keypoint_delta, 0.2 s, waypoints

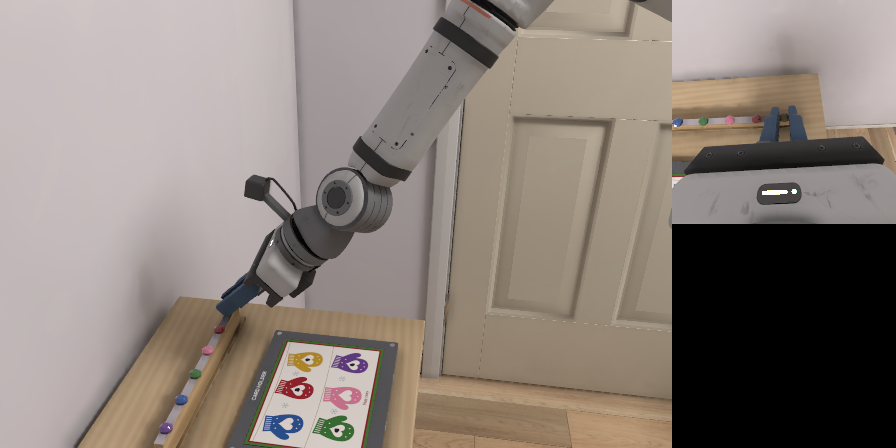R -142 497 712, -72 69 10, 14 0 99, 13. Camera 548, -1 48 88, 100 1 0

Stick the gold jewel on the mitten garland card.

R500500500501499513497499488
